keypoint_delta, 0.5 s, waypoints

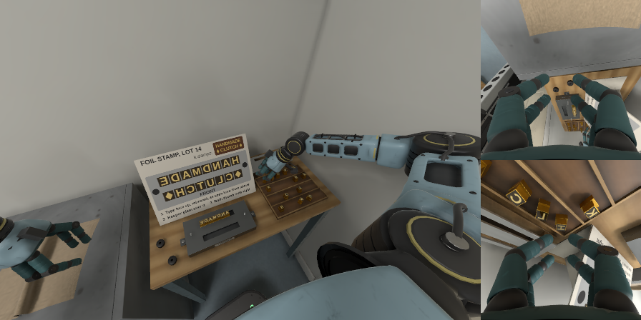R 99 537 460, -43 88 18, -38 0 -92, 21, tips 18 -19 131, 19 19 131, -19 18 131, -19 -19 131. L -407 435 116, 29 96 6, -22 0 98, 33, tips 19 25 131, 19 -24 131, -19 -24 131, -19 24 131. Base. Head -28 45. Camera 1454, 0 71 71, 100 0 0

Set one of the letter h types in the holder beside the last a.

R500524498495500487505500513t500507500i500493500m500495500r500505500 L500500500501500496499500504t500499500i500500500m500500500r500500500 B500500500
